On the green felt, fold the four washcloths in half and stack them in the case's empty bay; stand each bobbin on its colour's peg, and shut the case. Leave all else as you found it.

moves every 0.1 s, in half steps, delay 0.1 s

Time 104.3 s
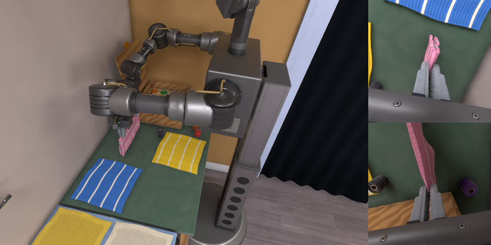C541 R439713505500600499402500521004e470612548 L429713461500600500402500522006e437616407

R520454470500518500500 L496454476500518500500
R527454459500522498500e496470484 L493456469500522500500
R530454452500526498500 L490456465500526498500
R535456443500530498500 L491456461500530498500
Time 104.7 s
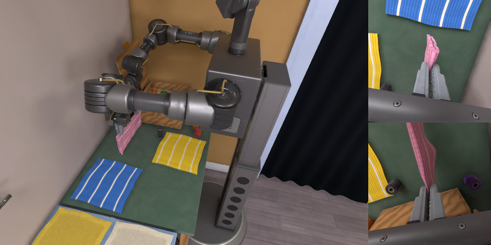C541 R443704498500600500406500534004e470607546 L428704456500600500406500535006e436609401

R538458437500534500500 L490458458500532500500
R537458433500536500500e492476459 L492460459500534500500
R538460429500536500500e492460449 L492460459498536500500
R539462427500536500500e492462442 L492460459498536500500e505456464
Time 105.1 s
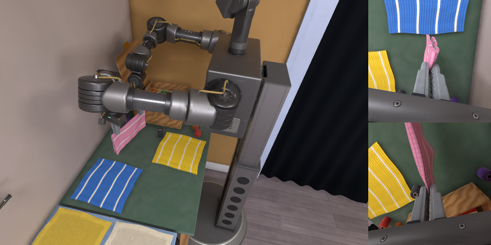C541 R450696485500600500416500555004e468602538 L426696448500600500416500555006e436602393

R537464427500536500500e495462439 L493464461500536500500
R534466428500534500500e497462437 L493466463500534500500
R531470432500534498500e499468438 L496470468500534500500
R528472437498530500500 L495470472500530500500
